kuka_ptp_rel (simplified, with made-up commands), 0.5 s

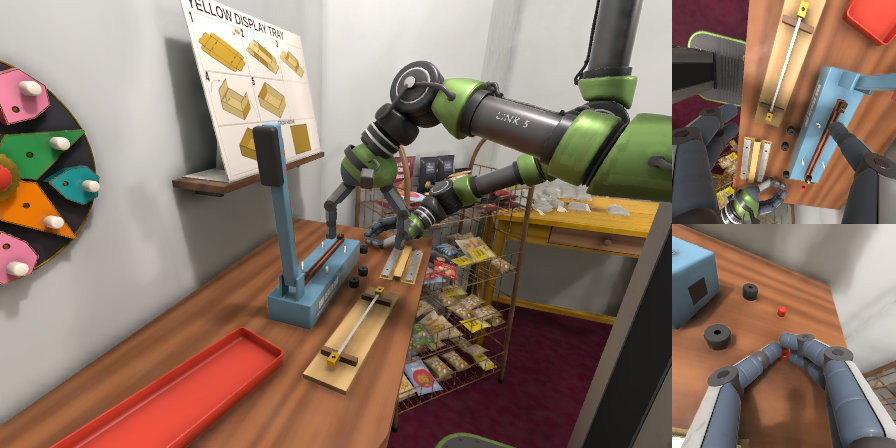R joints 18 -12 73 66 -53 -13, 494 -235 17, 90 -1 -44, 17 -91 38, 1, tips 0 -11 146, 12 4 145, -12 11 147. L joints -24 -12 116 -21 -70 -147, 425 107 167, 0 0 -100, 99 13 0, 101, tips 0 59 146, 12 -58 147, -12 -58 147. Torso joints 826. Base. Camera 296 620 382, 31 -88 -35, -94 -34 2

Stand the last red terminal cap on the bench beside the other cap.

R: GRIP(16.1)
R: SET_thumb({thumb_x 0.0, thumb_y -11.5, thumb_z 1.3})
R: SET_index({index_x 0.0, index_y 10.5, index_z 1.2})
R: SET_middle({middle_x 0.0, middle_y 14.2, middle_z 1.4})
L: GRIP(100.5)
